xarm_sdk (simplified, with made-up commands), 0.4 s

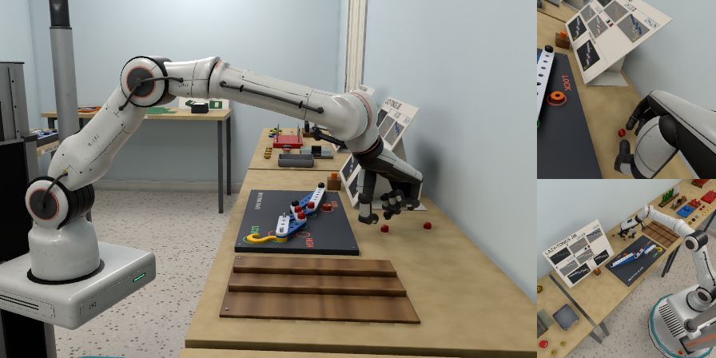R 741 272 20, 1 4 -100, 49 87 4, 12, tips 24 43 154, 25 91 156, 9 62 106, -14 57 94, -30 56 85. Base. Camera 937 -797 372, -40 89 -24, 91 41 1
arm.set_servo_cartesian([741.1, 271.6, 19.6, 177.7, -0.9, 150.6])
arm.set_gripper_position(73)
arm.move_thumb(24.0, 43.1, 154.2)
arm.move_index(24.5, 90.5, 156.4)
arm.move_middle(9.2, 61.6, 105.6)
arm.move_ring(-13.7, 57.2, 93.7)
arm.move_little(-30.1, 55.8, 84.5)
base.move(0.0, 0.0, 0.0)

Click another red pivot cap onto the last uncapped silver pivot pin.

arm.set_servo_cartesian([758.3, 279.1, 20.7, 176.7, 0.0, 147.3])
arm.move_thumb(23.9, 43.1, 154.2)
arm.move_index(24.3, 90.1, 156.2)
arm.move_middle(9.1, 61.7, 105.3)
arm.move_ring(-13.8, 57.2, 93.8)
arm.move_little(-29.7, 55.8, 84.6)
